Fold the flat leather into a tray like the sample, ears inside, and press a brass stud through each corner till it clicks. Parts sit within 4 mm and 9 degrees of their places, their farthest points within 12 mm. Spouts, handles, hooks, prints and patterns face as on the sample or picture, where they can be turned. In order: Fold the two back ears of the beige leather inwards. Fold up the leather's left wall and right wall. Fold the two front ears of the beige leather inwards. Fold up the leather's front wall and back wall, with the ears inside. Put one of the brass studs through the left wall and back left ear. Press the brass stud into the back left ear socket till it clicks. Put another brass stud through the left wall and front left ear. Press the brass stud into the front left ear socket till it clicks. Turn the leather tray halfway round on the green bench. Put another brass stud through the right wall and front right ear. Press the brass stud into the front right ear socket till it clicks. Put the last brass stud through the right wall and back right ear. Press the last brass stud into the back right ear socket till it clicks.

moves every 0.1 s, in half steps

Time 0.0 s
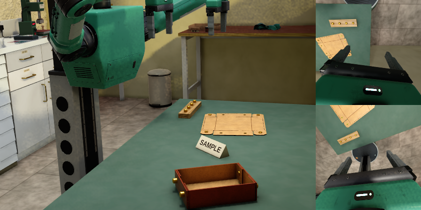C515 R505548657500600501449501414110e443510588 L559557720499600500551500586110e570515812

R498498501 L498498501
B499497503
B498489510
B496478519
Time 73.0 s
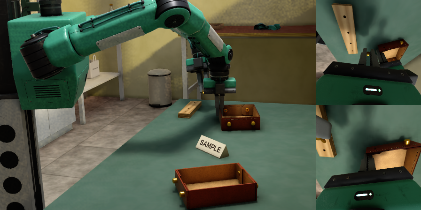C515 R554622659500600500600500493002e509521591 L543606680502591458591481463011e496538782

L562514475454468534500
L559534471455470531500
L549544470463476526500
L535540474472480519500
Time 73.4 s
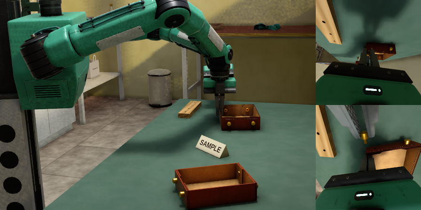C515 R554622659500600500600500493002e509521591 L555611676495574433599494486011e498556781

L518524482483488510500
L507510491493494505500
hold
hold
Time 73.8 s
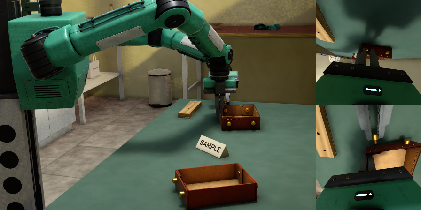C515 R554622659500600500600500493002e509520591 L559616673495567426600501493011e499561780

hold
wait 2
R498498496 L496496496
hold
hold
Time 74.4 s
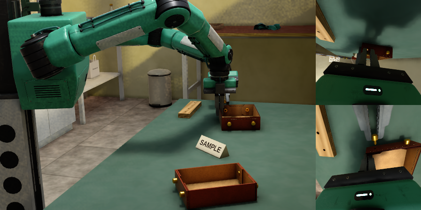C515 R554622659500600500600500493002e509520591 L559615673495567426600500493011e499561780

hold
L497514492
L496528486502500500500
L496528480
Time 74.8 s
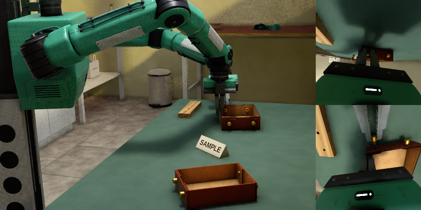C515 R554622659500600500600500493002e509520591 L559618672494567426600501493011e499562779

L498514480
L498506482
R498498498 L498500484
L496498486
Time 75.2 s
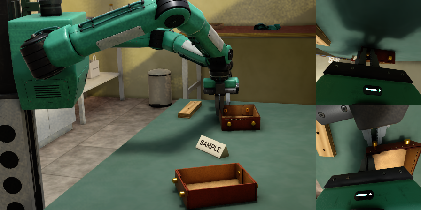C515 R554622659500600500600500493002e509520591 L559621668494567426600501493011e501563776

L497496488
L497498488
L497498488
hold
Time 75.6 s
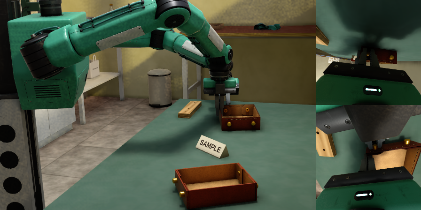C515 R554622659500600500600500493002e509520591 L559621666495567426600501493011e502563775

hold
hold
R498498498500500500535 L496496496500500500510
L496496496500500500508
L498498498
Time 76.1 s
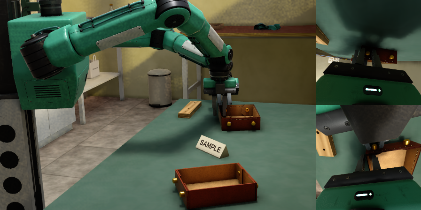C515 R554622659500600500600500493032e509520590 L558621665495567426600501493020e502563775

hold
R498498500 L499498506
R498498504 L498498516
R499498506 L498498520
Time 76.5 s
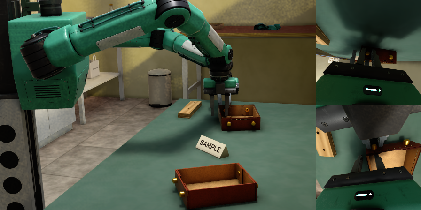C515 R554622659500600500600500493037e509521591 L558621667495567426600501493019e501563776

R499498506 L500498514
L499498506
R498498500
hold
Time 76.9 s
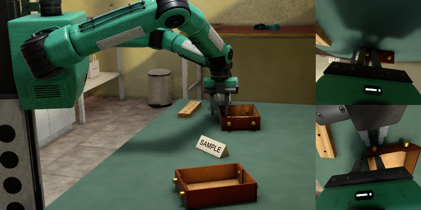C515 R554622660500600500600500493037e509521592 L559621669495567426600501493019e500563777

L498498498500500500481
hold
hold
hold
hold
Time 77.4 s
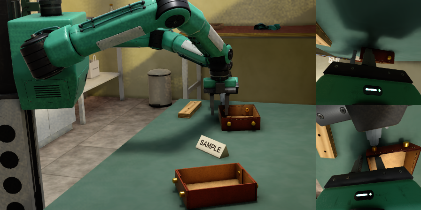C515 R554622660500600500600500493037e509521592 L559621669495567426600501493000e500563777

R498498500 L497498492
R498498502 L497498488
R499498506502498500500 L496498484
R499498512504496500500 L498496484498500498500
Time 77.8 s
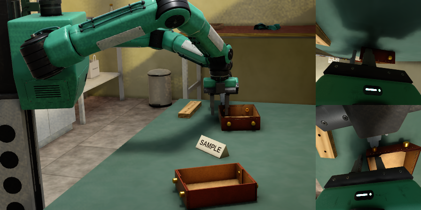C515 R554622660500600500600500493037e509521592 L559621668495568426600501494000e501563777

R500498518506496499500 L496496478
R499498524506494499500 L495496474496500500500
R499498530508492499500 L492496467496502500500
R498498534 L492498463494502501500
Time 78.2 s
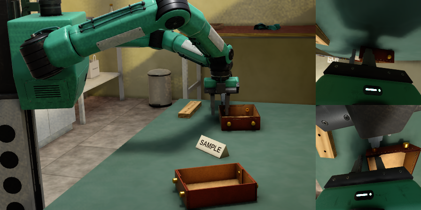C515 R555622660499600500600501494037e509522592 L559620668496567426600500494000e501563777

R498498534510492497500 L489498461
L488500463
hold
R498498534508492499500
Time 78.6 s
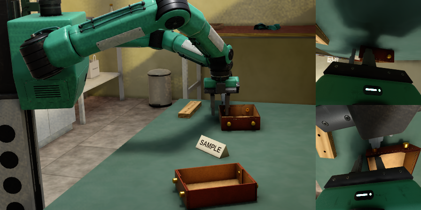C515 R555622660500600500600500494037e509522592 L560620668496567426600500495000e501563777

hold
hold
hold
R494496521506498497500 L487502475498504500500
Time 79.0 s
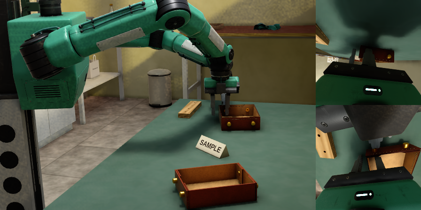C515 R555622660499600500600501494037e509522592 L560620668496567426600500495000e501563777

R495496509502502498500 L488504485502504500500
R494496501500500500500 L491504495
R495494494 L494498503
R497482490 L498494514
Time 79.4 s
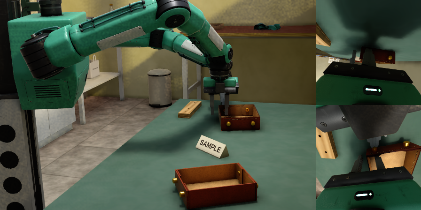C515 R554621660500600499600500492037e509521592 L559621669495568427600500493000e501563777

R498464486 L499488528498500500512
R496438486 L501472542
R496418484502500500510 L500456550500500500533
R496410468 L500440552e481468530
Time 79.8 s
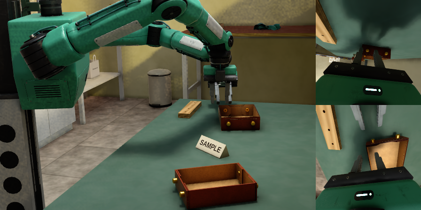C515 R554607657500600500600500493047e506514588 L559614678495567426600500493033e497561782

R494414450500500500517 L502434550500500500519
R493422440 L503434546
R493430442500500500504 L501442540500500500508
R495442452 L500450532
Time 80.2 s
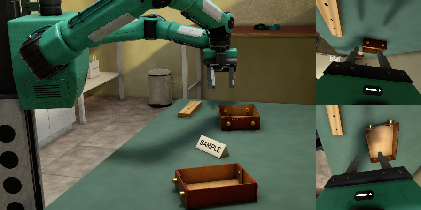C515 R553592645500600500600500493060e500506577 L560602687495567426600500493060e493554788

R496456466 L499464522
R496478482 L499480510
R499492492
hold
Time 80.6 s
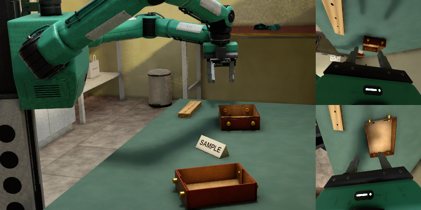C515 R553588642500600500600500493060e497503572 L560598690495567426600500493060e491553790

hold
hold
hold
hold
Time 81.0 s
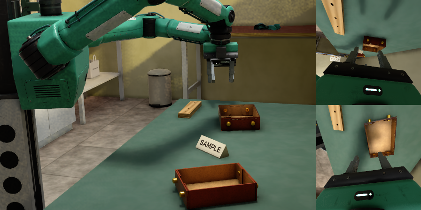C515 R553588642500600500600500493060e497503572 L560598690495567426600500493060e491553790

hold
hold
hold
hold
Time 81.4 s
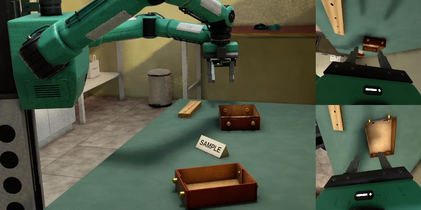C515 R553588642500600500600500493060e497503573 L560598690495567426600500493060e491553790

done
